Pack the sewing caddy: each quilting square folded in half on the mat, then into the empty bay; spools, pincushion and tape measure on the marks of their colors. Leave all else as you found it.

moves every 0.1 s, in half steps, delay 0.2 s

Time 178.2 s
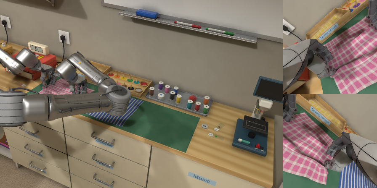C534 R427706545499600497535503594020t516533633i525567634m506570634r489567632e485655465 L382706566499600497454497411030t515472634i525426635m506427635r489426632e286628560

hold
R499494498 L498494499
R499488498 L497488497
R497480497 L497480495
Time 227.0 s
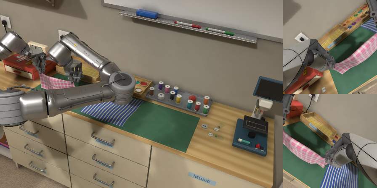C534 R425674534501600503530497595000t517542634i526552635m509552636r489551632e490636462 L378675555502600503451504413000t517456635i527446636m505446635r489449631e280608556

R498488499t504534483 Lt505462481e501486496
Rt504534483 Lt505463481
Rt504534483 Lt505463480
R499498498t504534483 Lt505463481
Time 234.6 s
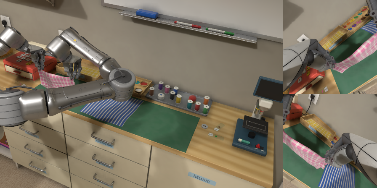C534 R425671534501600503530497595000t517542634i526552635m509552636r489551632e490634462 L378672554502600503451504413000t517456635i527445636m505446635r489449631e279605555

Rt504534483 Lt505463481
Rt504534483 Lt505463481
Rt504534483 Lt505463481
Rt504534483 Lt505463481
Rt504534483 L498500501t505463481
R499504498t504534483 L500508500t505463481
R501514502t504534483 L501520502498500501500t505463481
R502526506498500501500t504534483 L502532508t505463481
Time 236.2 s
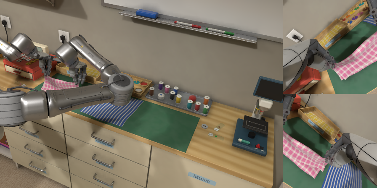C534 R430686545499600496530504595000t517542634i526552635m509552636r489551632e488643465 L383687565498600497451496413000t517456635i527445636m505446635r489449631e285616559

R516538537t504534483 L515532535499500498500t505463481
R516536537t504534483 L515532535t505463481
R516536539t504534483 L516532537t505463481
R516534539t504534483 L516530539502500499500t505463481
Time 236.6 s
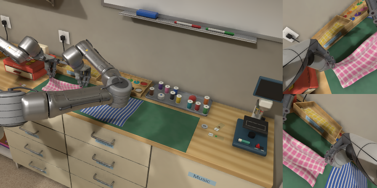C534 R433694553499600495530506595000t517542634i526552635m509552636r489551632e486647468 L386695573497600495451495413000t517456635i527445636m505446635r489449631e288621560

R516532539t504534483e485530514 L516528539t505463481
R518528537504502499500t504534483 L514526538503500497500t505463481
R515524535506502498500t504534483 L515522533505500497500t505463481
R511516528508500498500t504534483 L510514524507500496500t505463481
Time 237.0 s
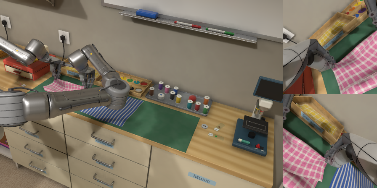C534 R437702562499600495530506595000t517542634i526552635m509552636r489551632e483652471 L390702582497600495451495413000t517456635i527445636m505446635r489449631e292626561

R506508517508500498500t504534483 L505508513507500496500t505463481
R502502506506500498500t504534483 L502502506t505463481
Rt504534483 Lt505463481
Rt504534483 Lt505463481
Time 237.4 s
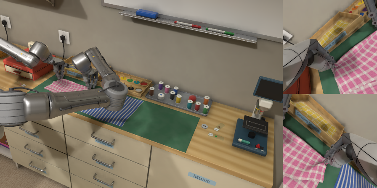C534 R440706568500600499530501595000t517542634i526552635m509552636r489551632e482654471 L392705587499600500450499413000t517456635i527445636m505446635r489449631e293629561

Rt504534483 Lt505463481
Rt504533484i493482491m497489494r500501500 Lt505464482i493521490m500510495r500499500
R500496500t502519491i497494496m498499497r500509501 Lt502479490i496509496m501500498r499491501
Rt498496499i499514501m499516501r500522501 L499496498t498505498i500489500m501488500r499478502
R499496498t497480500i499526501m500525500r500525501 Lt496522499i500477500m501476500r500475501
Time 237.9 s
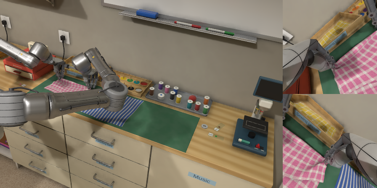C534 R439706568500600500530500595000t517542634i526552635m509552636r489552632e482654471 L392705587500600500451500413000t517456635i526445636m505446635r489449631e293629561

R498494499t496475501m499522500r500516499 L499496498t496527500i499478500m500477501r500479499
Rt497481501i499518499m498514499r500509498 Lt496522500i498482499m500484500
R498496499t499493500i499507499m498507499r500506499 L498494499t499508500i499493499r500495499
R499496498
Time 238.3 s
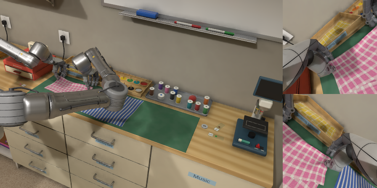C534 R439705568500600500530500595040t514522634i525578636m507577635r489576632e482654471 L392705587500600500451500413041t514479634i525421636m506421635r488421631e293629561

L499496498
Lt500499500
hold
hold
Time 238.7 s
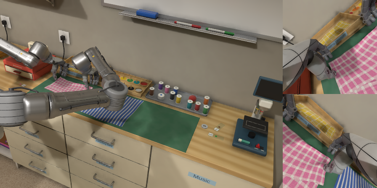C534 R440705568500600500530500595044t514521634i524581635m506581635r489581632e482654471 L392705587500600500451500413044t514479634i525419635m506419635r488419631e293629561

R497488497 L498488499
R497478495498500501500 L497478495498500501500
R492470486494500502500 L494470483494498502500e499472498
R487470474492502502500 L490470470493498504500
R480474464490504503500 L487476458491496506500
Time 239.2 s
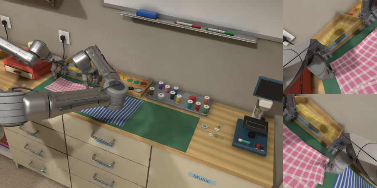C534 R439701567499600498530502595044t514521634i524581635m506581635r489581632e482651472 L392701585499600498451498413044t514479634i525419635m506419635r488419631e292626561

R477484458489504505500 L483484451489496507500
R474494457489506505500 L482492445489496505500
R474500457488506503500 L482498445489496505500
R477504458488504503500 L483506449491494506500e502490499
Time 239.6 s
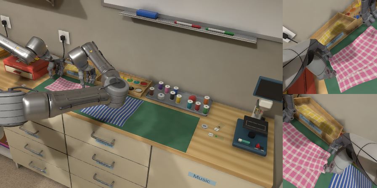C534 R434698558496600491533510594044t514521634i524581635m506581635r489581632e483649471 L389698575496600491454490412044t514479634i525419635m506419635r488419631e291621560

R478508464490504503500 L484510453493496506500
R484508471 L488510462495498503500
R489506480496502501500 L492506475494498502500
R493504489 L495504487
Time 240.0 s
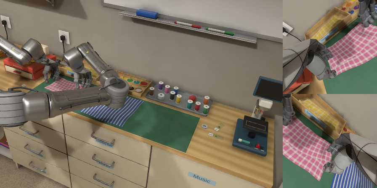C534 R430699551494599485536516592044t514521634i524581635m506581635r489581632e484649470 L385699565493599486457484411044t514479634i525419635m506419635r488419631e291620560

hold
hold
hold
R499500498 L499500498
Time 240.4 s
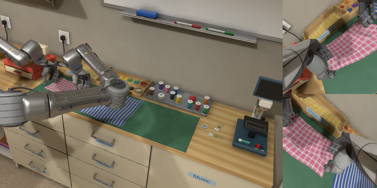C534 R429700549494599484536517592044t514521634i524581635m506581635r489581632e484650470 L385700564493598484457483411044t514479634i525419635m506419635r488419631e291621560

R499504498 L498504499
R499508498 L498510499
R498512499 L499512498
R498514499 L499512498
R499514498 L499512498
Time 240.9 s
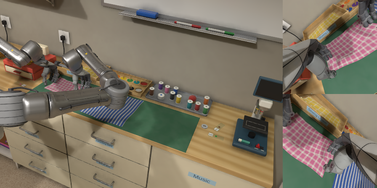C534 R429702549494599484536517592044t514521634i524581635m506581635r489581632e483651470 L385702564493598484457483411044t514479634i525419635m506419635r488419631e291622560

R499512498 L499514498
R499512498 L499514498
R499510498 L498510499
R498506499 L498504499
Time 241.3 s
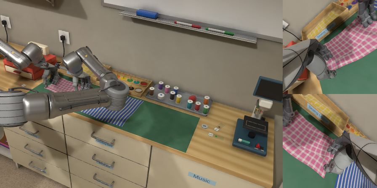C534 R429705549494599484536517592044t514521634i524581635m506581635r489581632e483652470 L385705564493598484457483411044t514479634i525419635m506419635r488419631e292625560

L499500498
hold
R499498498
hold
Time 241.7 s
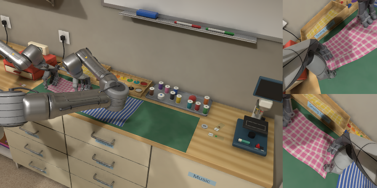C534 R429706549494599484536517592044t514521634i524581635m506581635r489581632e483653470 L385706564493598484457483411044t514479634i525419635m506419635r488419631e292625560

hold
R497498497 L498498499
R496498493 L497498497
R496498491 L495498495
R493498489 L495498495
R491498488 L494500493
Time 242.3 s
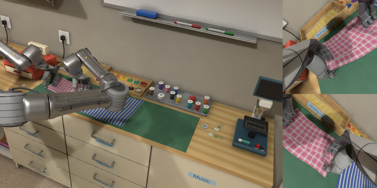C534 R429706548494599484536517592044t514521634i524581635m506581635r489581632e483653470 L384706563493599484457483411044t514479634i525419635m506419635r488419631e291625560

R490498486 L494500493
R492498486 L494498493
R492498486 L496498493
R490498486 L496498493
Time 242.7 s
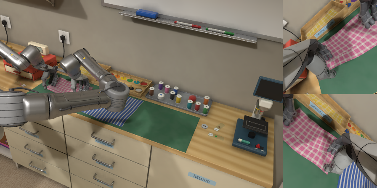C534 R427706546494599484536517592044t514521634i524581635m506581635r489581632e484653469 L383706563493599484457483411044t514479634i525419635m506419635r488419631e290626560

R491498488 L494498493
R493498489 L495498495
R494498491
Re496512501
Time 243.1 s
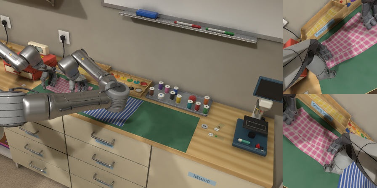C534 R426706544494599484536517592044t514521634i524581635m506581635r489581632e484653469 L383706562493599484457483411044t514479634i525419635m506419635r488419631e290626560

hold
hold
hold
R500498500 L499498498
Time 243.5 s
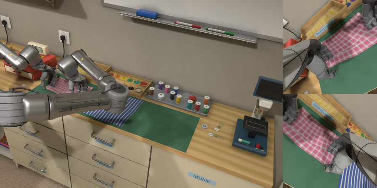C534 R425706543494599484536517592044t514521634i524581635m506581635r489581632e484654468 L383706562493598484457483411044t514479634i525419635m506419635r488419631e290625560

R503496503 L500496500
R503492505 L502494501
R506492507 L505494503
R507492511 L505494503
R507494513 L503494503
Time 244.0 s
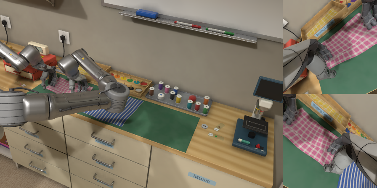C534 R426705544494599484536517592044t514521634i524581635m506581635r489581632e484654469 L383706562493598484457483411044t514479634i525419635m506419635r488419631e290625560

R507496513 L503496503
R507498511500500500500 L503498503
R509500512 L503498503
R509500512 L503500503
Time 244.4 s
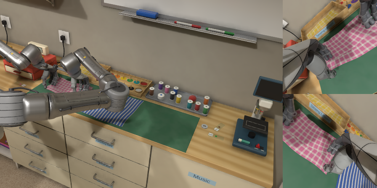C534 R428705548494598484536517592044t514521634i524581635m506581635r489581632e483653470 L384705563493598484457483411044t514479634i525419635m506419635r488419631e291625560

R506504507 L503502503
R503506503 L501506502
R501508502 L498506501
R498506501 L498506499
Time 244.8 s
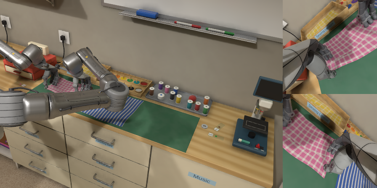C534 R430706549494598484536518592044t514521634i524581635m506581635r489581632e483653470 L385706564493598484457483411044t514479634i525419635m506419635r488419631e292626560

hold
hold
R497500497i501500501m501500501
R496500493 L497500497i500501500
R493500489i501500501 L495500495
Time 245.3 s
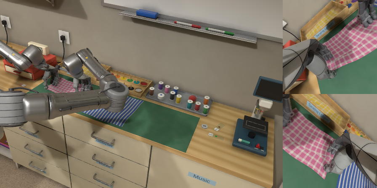C534 R430707550494599484536517592044t514521634i524580635m506581635r489581632e483654470 L385707564493599485457483411044t514479634i525419635m506419635r488419631e292626561

R491502488i501500500 L494500493
R490502486m500499500 L494500493
R492502484 L494500493e502494499
R492502484 L494500493
